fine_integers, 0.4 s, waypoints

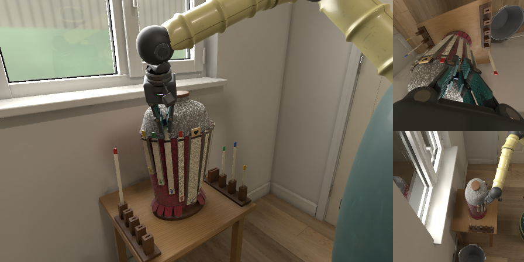R 645 174 403, 29 -22 -93, 52 85 -4, 11. Base. Camera 57 496 627, 75 -56 -35, -60 -80 0
64492,17367,40337,7416,26922,-1978,1093,0,0,0

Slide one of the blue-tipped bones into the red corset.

64902,16945,35845,7412,26916,-1945,0,4,1,0
